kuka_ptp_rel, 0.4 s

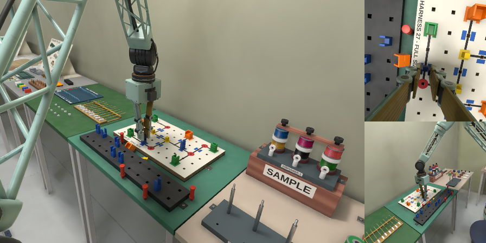R joints -35 39 106 0 36 125, 650 427 51, 0 0 -100, 100 0 0, 21. Torso joints 57. Base. Camera 103 -249 530, 69 58 -43, 67 -74 7

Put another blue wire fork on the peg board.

GRIP(34.1)
